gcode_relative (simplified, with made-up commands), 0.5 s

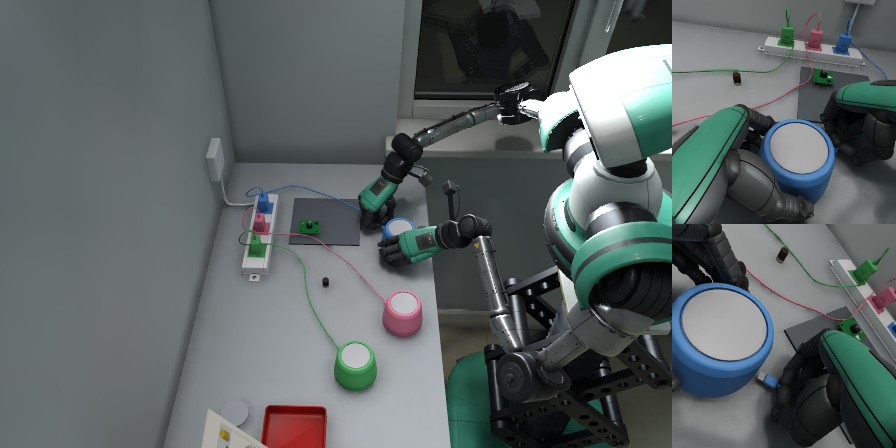R 468 -208 856, -10 2 -100, 80 60 -7, 0, tips 17 37 106, 19 51 107, 6 43 70, -10 41 62, -22 40 56. L 412 -135 884, 29 -59 -75, -89 -46 1, 80, tips 17 0 125, 22 -97 127, 5 -94 125, -12 -93 122, -28 -95 107. Base. Camera 456 886 1962, 8 -70 -71, -99 -10 -1

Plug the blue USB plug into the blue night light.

T1 G91 G1 X-4.4 Y5.3 Z-0.1 A-0.6 B-0.2 C0.5 S0.1
T2 G91 G1 X0.0 Y0.0 Z0.0 A0.0 B0.0 C0.0 S64.8
T2 M100 (index) 1.0 0.1 -0.2
